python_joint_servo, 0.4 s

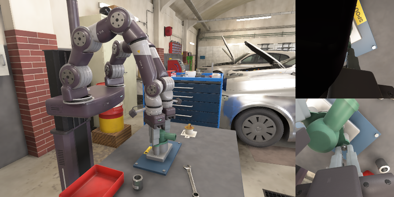R joints -1 26 32 104 0 18 -41, 400 -186 95, 0 0 -100, 66 -75 0, 12. L joints -36 40 28 74 0 37 -103, 431 -82 94, 1 -1 -100, -66 75 -1, 12. Torso joints 792. Base. Camera 545 -829 433, -25 94 -23, 97 25 -2
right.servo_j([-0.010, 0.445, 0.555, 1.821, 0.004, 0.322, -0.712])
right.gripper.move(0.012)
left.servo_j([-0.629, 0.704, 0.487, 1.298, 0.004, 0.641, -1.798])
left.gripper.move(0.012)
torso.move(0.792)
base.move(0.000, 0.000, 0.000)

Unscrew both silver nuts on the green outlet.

right.servo_j([-0.001, 0.461, 0.548, 1.790, 0.003, 0.339, -1.659])
right.gripper.move(0.000)
left.servo_j([-0.638, 0.674, 0.507, 1.333, -0.002, 0.615, -0.833])
left.gripper.move(0.000)
